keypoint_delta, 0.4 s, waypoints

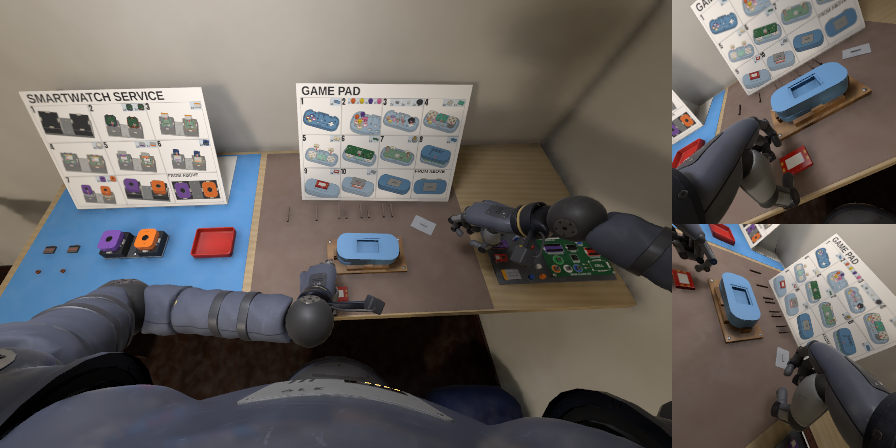R 297 564 308, 0 100 0, -67 0 74, 9, tips 18 30 106, 18 64 107, 7 44 74, -10 40 66, -22 39 59. L -7 627 207, 14 99 1, 9 0 -100, 26, tips 16 -18 107, 16 -75 107, 7 -43 74, -10 -40 66, -21 -39 60. Base. Head 4 58. Camera 652, 0 85 53, 100 0 0

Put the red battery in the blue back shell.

R500500500503500496497500503t500500500i500500500m500500500r500500500l500500500 L508522500499501507500501494t501495499i501504499m500500499r500500499l500499499 B500500500
